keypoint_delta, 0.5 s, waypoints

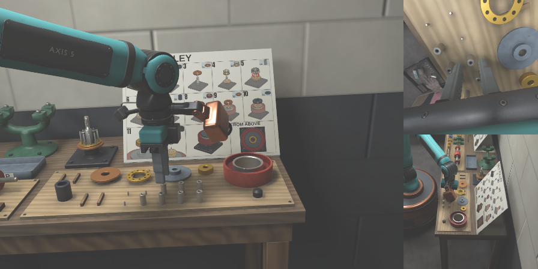R -105 368 727, 0 100 0, 15 0 99, 27. Camera 418, -2 36 93, 100 5 0

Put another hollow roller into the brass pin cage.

R499517501
